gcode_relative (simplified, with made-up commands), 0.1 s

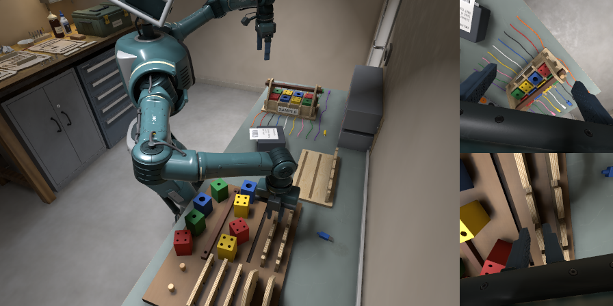R 339 -552 933, 0 0 -100, 86 -52 0, 20. L 468 110 1163, 0 0 -100, 0 100 0, 110. Base. Camera 149 -1024 1599, 11 76 -65, 99 -17 -3

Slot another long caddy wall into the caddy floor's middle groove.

T1 G91 G1 X0.0 Y0.0 Z-4.0
